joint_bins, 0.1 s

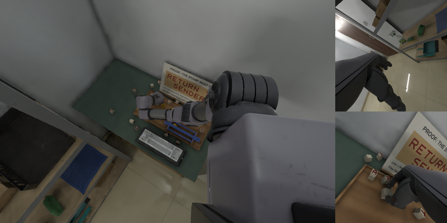R joints 4 16 54 -18 -78 126, 300 -536 818, -1 -5 -100, -54 -84 4, 5, tips 13 32 124, 22 60 126, 5 44 71, -11 40 62, -27 37 56. L joints -34 4 123 146 57 -149, 277 281 932, -1 34 -94, -92 -37 -12, 96, tips 15 12 123, 26 -105 124, 5 -106 125, -16 -106 122, -40 -102 103. Torso joints 661. Base. Head -83 66. Camera 167 -59 1751, 5 -40 -91, -99 -12 0

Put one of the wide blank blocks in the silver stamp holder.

120 130 147 130 120 121 0 128 128 128 128 128 128 128 128 128 128 128 127 128 128 127 128 128 128 128 128 128 255 128 128 128 128 128 128 128 128 128 128 128 128 128 128 128 128 128 128 128 128 128
